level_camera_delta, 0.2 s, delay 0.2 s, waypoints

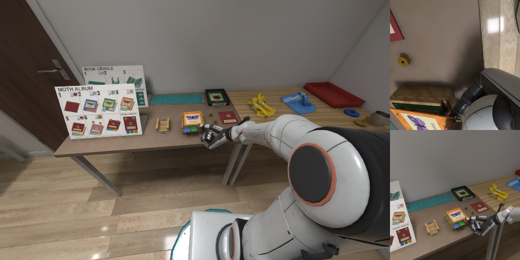R 38 524 551, -76 1 65, -3 100 -5, 0, tips 21 57 177, 23 76 178, 9 64 89, -14 61 80, -31 59 72. Base. Camera 594, 0 70 71, 100 0 0

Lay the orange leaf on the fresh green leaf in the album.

R500508500498500500500t501513496i502487495m500499501r500500500l501499501 B500500500
